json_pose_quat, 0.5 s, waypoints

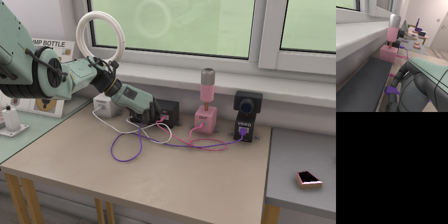R 414 586 40, 28 31 -91, 81 -58 5, 5, tips 19 39 128, 24 72 131, 8 54 76, -13 51 67. Base. Camera 313 -322 514, 17 88 -44, 98 -19 -1
{"arm": {"position": [0.414, 0.586, 0.040], "rotation": [0.074, -0.866, -0.453, -0.199], "gripper": 0.005, "thumb": [0.019, 0.039, 0.128], "index": [0.024, 0.072, 0.131], "middle": [0.008, 0.054, 0.076], "ring": [-0.013, 0.051, 0.067]}, "base": [0.000, 0.000, 0.000]}

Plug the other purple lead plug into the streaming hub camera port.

{"arm": {"position": [0.418, 0.596, 0.040], "rotation": [0.075, -0.865, -0.454, -0.199], "gripper": 0.000, "thumb": [0.025, 0.058, 0.119], "index": [0.028, 0.053, 0.120], "ring": [-0.014, 0.051, 0.068]}, "base": [-0.001, 0.000, 0.000]}
